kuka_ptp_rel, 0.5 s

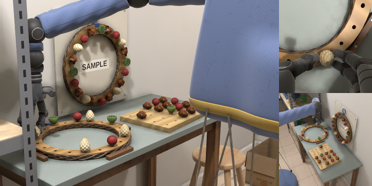R joints 90 -5 -110 70 -68 9 53, 773 251 54, -4 6 -100, -41 91 7, 31, tips 0 -27 177, 15 27 178, -15 27 178. Torso joints 737. Base. Camera -429 1027 546, 65 -72 -25, -74 -67 0

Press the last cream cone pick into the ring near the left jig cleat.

PTP_REL {A1 1.54, A2 0.66, A3 1.22, A4 1.31, A5 -1.34, A6 0.68, A7 0.47}
GRIP(34.4)
SET_thumb({thumb_x 0.0, thumb_y -1.5, thumb_z 0.0})
SET_index({index_x 0.0, index_y -1.0, index_z -0.1})
SET_middle({middle_x 0.0, middle_y -1.0, middle_z -0.1})
